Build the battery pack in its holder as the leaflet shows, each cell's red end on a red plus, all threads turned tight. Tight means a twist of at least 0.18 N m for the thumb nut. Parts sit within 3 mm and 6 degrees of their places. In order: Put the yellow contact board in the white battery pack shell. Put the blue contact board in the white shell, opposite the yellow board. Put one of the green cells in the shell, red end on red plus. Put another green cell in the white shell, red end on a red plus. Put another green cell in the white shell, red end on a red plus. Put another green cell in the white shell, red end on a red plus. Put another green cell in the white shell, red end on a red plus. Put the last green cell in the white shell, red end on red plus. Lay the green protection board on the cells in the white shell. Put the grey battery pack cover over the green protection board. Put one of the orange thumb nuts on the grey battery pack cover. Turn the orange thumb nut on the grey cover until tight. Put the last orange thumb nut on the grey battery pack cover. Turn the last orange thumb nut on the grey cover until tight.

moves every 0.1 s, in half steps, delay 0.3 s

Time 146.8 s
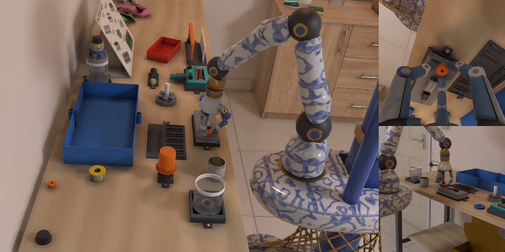C534 R541732594500600501401500489030t500477646i520511646m480511647e593616564

R500500500500388500500
R500500500500386500500
R500500500501386502500
R500502500501390502500
R502502499502408499500
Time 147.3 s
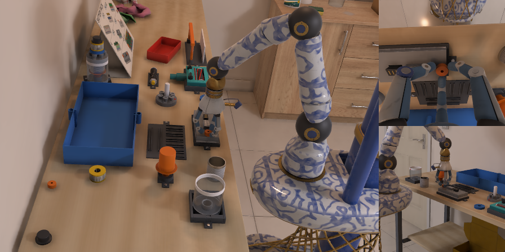C534 R541733594500600500460500409030t500477646i520511646m480511647e594616566

R500504500502428499500
R500502500500458500500
hold
hold
hold
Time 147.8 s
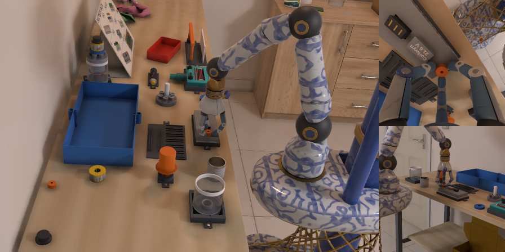C534 R541733594501600501541500409030t500477646i520511646m480511647e595616568

R500500500500504500500t500504500i496498500m505497500
R500500500500508500500
R500500500500516500500i496498500
R500500500500522500500i496498500m501500499
R500500500500538500500t500504499i495497498m507496497
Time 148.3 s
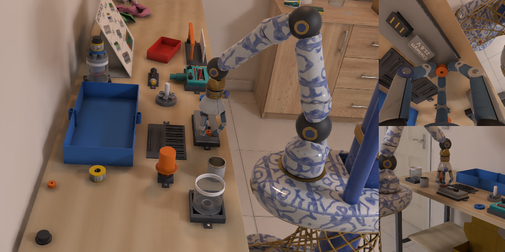C534 R541733594500600500541500409026t500479646i518511646m482510647e595616568

R501500502500556500500t500512495i485492492m517490491
R501500502500580500500t500515493i481490488m520487488
R500500500500598500500
R500500500500608500500t500514493i480491489m519486488
R501500502500610500500t500516492i478490487m521484486
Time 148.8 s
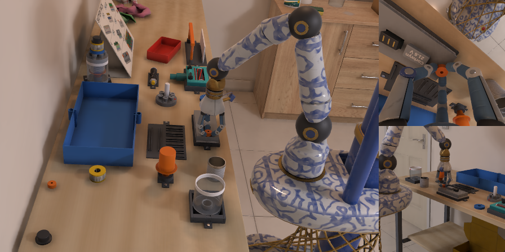C534 R541733594500600500507500400020t500482646i516508646m485510647e594616568

R501500502498608501500t500518491i476489485m523483484
R501500502498608501500t500518490i475488484m524482483
R500498500499610498500
R500500500499610498500i474488483
R500500500500610500500
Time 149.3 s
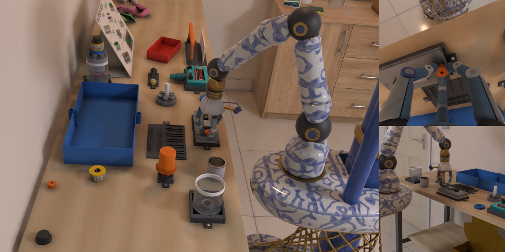C534 R541734594500600500421500439019t500483646i515508646m485510646e594616566

R501498502500610500500
R501500502498610501500
R501500502498610501500
R501498502500610500500
R500500500500610500500e492502484
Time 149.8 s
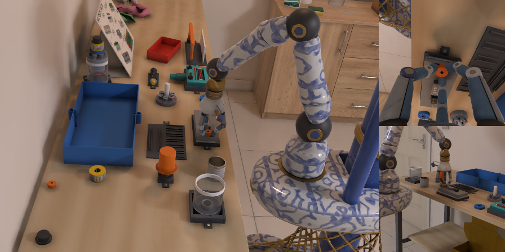C534 R541734594500600500407500536019t500483645i515508646m485510646e592616564

R500500500500608500500i474489483m523482483
R500500500500608500500
R501500502498610501500
R501500502498610501500t500513494i480494490m516484489
R500500500500610500500i480495490m514484490
